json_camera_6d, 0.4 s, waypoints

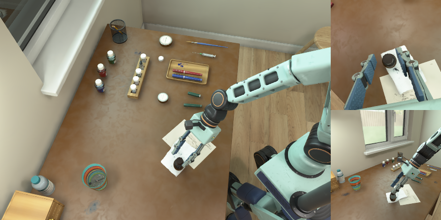R 62 171 995, -46 72 52, -62 -68 39, 49. Camera 1054, 1 -51 -86
{"arm": {"position": [0.062, 0.171, 0.995], "rotation": [-0.634, 0.144, -0.760, -0.624, -0.676, 0.392], "gripper": 0.049}}

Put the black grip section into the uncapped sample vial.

{"arm": {"position": [0.060, 0.188, 1.024], "rotation": [-0.636, 0.144, -0.758, -0.617, -0.684, 0.388], "gripper": 0.049}}
